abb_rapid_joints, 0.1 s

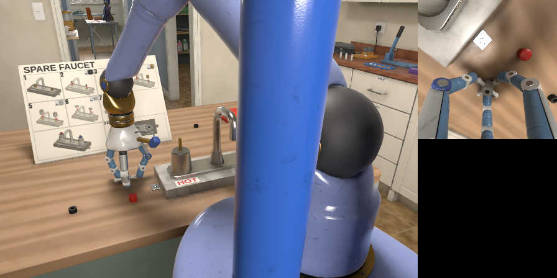R joints -17 48 10 92 -12 40 -74, 526 211 862, 1 0 -100, -30 96 0, 44, tips 0 -29 146, 26 15 147, -26 15 147. Torso joints 580. Base. Camera -218 254 1290, 86 -31 -41, -34 -94 -1
MoveAbsJ [-17.0,48.5,10.4,92.3,-12.3,40.0,-73.9], vmax, fine, tool0;
g_MoveTo 43.7;
Set_thumb [0.0,-29.3,146.3];
Set_index [26.1,14.6,146.8];
Set_middle [-26.4,14.8,147.1];
Set_torso [580.1];
Set_base [0.0,0.0,0.0];

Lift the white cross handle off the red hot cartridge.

MoveAbsJ [-16.8,46.8,10.8,92.4,-12.0,41.5,-74.1], vmax, fine, tool0;
g_MoveTo 54.3;
Set_thumb [0.0,-37.3,146.3];
Set_index [33.1,18.6,146.8];
Set_middle [-33.4,18.8,147.1];
